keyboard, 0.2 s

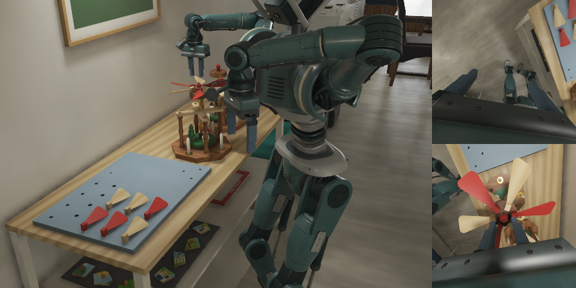R -93 501 1760, 1 100 1, -88 0 47, 33. L 51 455 1000, 0 100 0, -35 0 94, 110. Base. Camera 1613, -1 42 91, 100 3 0

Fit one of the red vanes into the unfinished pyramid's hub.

R> a14 f4 s51
